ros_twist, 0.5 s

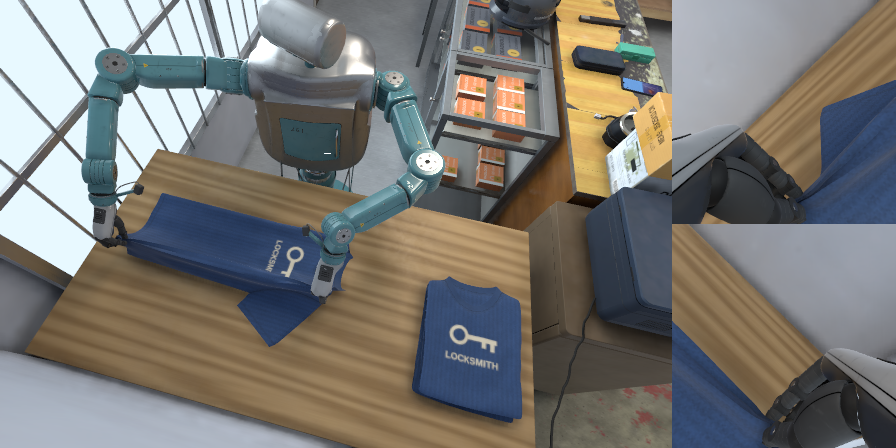R 563 -510 94, -2 0 -100, 99 -15 -2, 0, tips 14 36 126, 22 52 126, 3 51 126. L 657 93 93, -2 0 -100, -99 15 2, 0, tips 14 -36 125, 21 -51 126, 3 -50 126. Base. Camera 970 125 1045, -49 -1 -87, -9 99 4

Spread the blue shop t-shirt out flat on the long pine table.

right_twist: {linear: {x: -0.097, y: 0.015, z: 0.102}, angular: {x: 0.02, y: 0.08, z: 0.01}}
right_gripper: {position: 0.000}
right_thumb: {thumb_x: 0.000, thumb_y: 0.000, thumb_z: 0.000}
right_index: {index_x: 0.000, index_y: 0.000, index_z: 0.000}
right_middle: {middle_x: 0.000, middle_y: 0.000, middle_z: 0.000}
left_twist: {linear: {x: -0.098, y: 0.011, z: 0.102}, angular: {x: 0.02, y: 0.06, z: 0.00}}
left_gripper: {position: 0.000}
left_thumb: {thumb_x: 0.000, thumb_y: -0.003, thumb_z: 0.000}
left_index: {index_x: 0.000, index_y: 0.000, index_z: 0.000}
left_middle: {middle_x: 0.000, middle_y: 0.000, middle_z: 0.000}
cmd_vel: {linear: {x: 0.000, y: 0.000}, angular: {z: 0.000}}
